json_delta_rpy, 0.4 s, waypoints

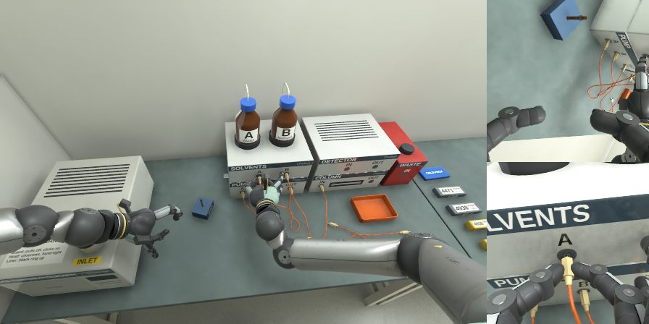R 615 -112 143, 92 -4 -39, -5 -100 0, 4, tips 0 -12 143, 23 78 145, 0 10 145, -23 77 145. L 455 165 181, 33 -59 -74, 37 -64 68, 40, tips 0 29 129, 23 -98 133, 0 -28 131, -23 -101 130. Base. Camera 131 -7 798, 66 -6 -75, -10 -100 0

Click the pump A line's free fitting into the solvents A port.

{"right": {"position": {"x": 9.5, "y": 0.9, "z": 2.2}, "rotation": {"roll": 0.0, "pitch": -0.1, "yaw": 0.1}, "grip": 0.00, "thumb": {"thumb_x": 0.0, "thumb_y": 34.3, "thumb_z": -23.3}, "index": {"index_x": 0.0, "index_y": 0.9, "index_z": -0.2}, "middle": {"middle_x": 0.0, "middle_y": -48.2, "middle_z": -41.9}, "ring": {"ring_x": 0.0, "ring_y": -0.1, "ring_z": 0.1}}, "left": {"position": {"x": 1.1, "y": 0.4, "z": -0.6}, "rotation": {"roll": 0.0, "pitch": 0.1, "yaw": 0.0}, "thumb": {"thumb_x": 0.0, "thumb_y": -0.2, "thumb_z": 0.0}, "index": {"index_x": 0.0, "index_y": -4.1, "index_z": -4.0}, "middle": {"middle_x": 0.0, "middle_y": -0.5, "middle_z": -0.1}, "ring": {"ring_x": 0.0, "ring_y": -1.3, "ring_z": -0.9}}}
